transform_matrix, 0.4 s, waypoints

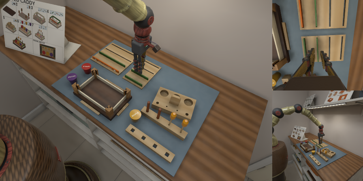R 698 200 74, 0 0 -100, 91 41 0, 21. Base. Camera 358 -326 695, 32 52 -79, 87 -49 3
matrix: -0.412 0.911 0.005 0.698 0.911 0.412 -0.001 0.200 -0.003 0.004 -1.000 0.074; gripper: 0.021
base: 0.000 0.000 0.000

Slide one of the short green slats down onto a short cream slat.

matrix: -0.404 0.915 0.001 0.698 0.915 0.404 0.001 0.201 0.000 0.001 -1.000 0.039
